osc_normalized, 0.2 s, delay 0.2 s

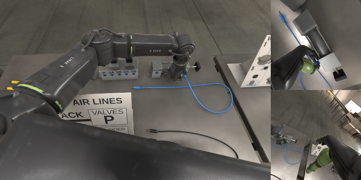R 364 -331 485, 0 0 -100, 100 0 0, 96, tips 15 -12 123, 21 106 124, 4 106 125, -13 107 122, -28 104 102. L 492 -158 55, 26 -71 -65, 24 -61 76, 9, tips 14 -34 124, 24 -58 125, 6 -59 125, -10 -43 56, -22 -41 51. Base. Head 12 62. Camera 85 10 563, 46 10 -88, 21 -98 0

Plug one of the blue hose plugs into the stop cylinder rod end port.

[0.004, 0.000, -0.001, 0.000, 0.000, 0.000, -1.00, 0.000, 0.000, 0.000, 0.000, 0.000, 0.000, 0.000, 0.000, 0.000, 0.000, 0.000, 0.000, 0.000, 0.000, 0.000, -0.024, -0.006, -0.001, -0.005, -0.020, -0.003, 1.00, -0.010, 0.095, 0.031, 0.013, -0.057, 0.019, 0.006, -0.056, 0.025, 0.000, 0.000, 0.000, 0.000, 0.000, 0.000, 0.000, 0.000, 0.000, 0.000, 0.000]
